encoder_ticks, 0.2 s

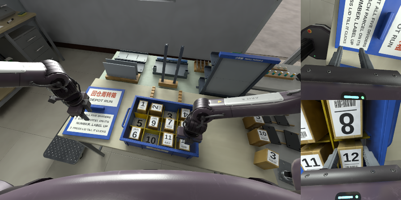R joints 86 46 -124 119 -59 -19 -9, 329 -183 858, 0 -1 -100, -21 -98 1, 57. L joints -53 128 27 111 -53 10 49, 433 324 963, 0 0 -100, 100 0 0, 40. Torso joints 812. Base. Head 0 54. Camera 129 1 1513, 58 0 -81, 0 -100 0
3030,2569,639,3405,1382,1828,1946,57,1445,3504,2353,3306,1450,2160,2609,40,812,0,0,2048,2047,2663

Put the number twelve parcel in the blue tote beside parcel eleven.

3030,2569,639,3406,1381,1828,1947,70,1445,3505,2353,3305,1450,2160,2609,40,812,0,0,2048,2048,2663
